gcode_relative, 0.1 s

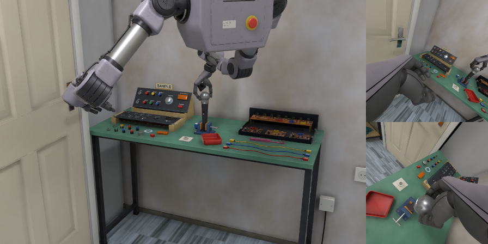R 577 -261 203, -14 -22 -97, 60 76 -26, 40, tips 13 18 124, 23 75 125, 5 72 126, -12 43 56, -28 40 51. L 422 297 259, 0 -82 -57, -100 0 0, 39, tips 15 -20 124, 23 -74 125, 5 -74 125, -11 -40 66, -27 -38 60. Base. Camera -1213 778 744, 85 -43 -31, -46 -89 -1

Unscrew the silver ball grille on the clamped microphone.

T1 G91 G1 X-0.9 Y-0.2 Z0.0 A0.2 B-0.1 C11.8 S25.4
T2 G91 G1 X0.0 Y0.0 Z0.0 A0.0 B0.0 C0.0 S39.0
